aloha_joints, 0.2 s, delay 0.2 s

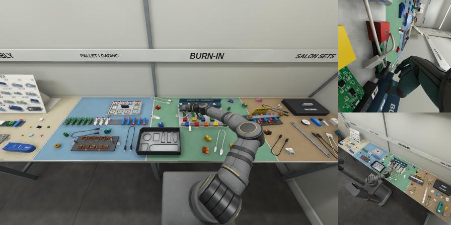R joints 47 75 59 83 10 15 -150, 664 38 47, 78 0 -63, 2 100 3, 11, tips 14 22 90, 14 56 91, 6 36 61. Torso joints 548. Base. Head 0 48. Camera 19 158 699, 67 0 -74, 0 -100 0
[0.818, 1.306, 1.037, 1.442, 0.179, 0.267, -2.614, 0.14, 0.014, 0.022, 0.090, 0.014, 0.056, 0.091, 0.006, 0.036, 0.061, 0.548, 0.000, 0.000, 0.000, 0.000, 0.839]

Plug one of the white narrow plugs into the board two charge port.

[0.831, 1.290, 1.041, 1.465, 0.181, 0.263, -2.608, 0.17, 0.014, 0.020, 0.090, 0.014, 0.058, 0.091, 0.006, 0.036, 0.062, 0.548, 0.000, 0.000, 0.000, -0.001, 0.839]
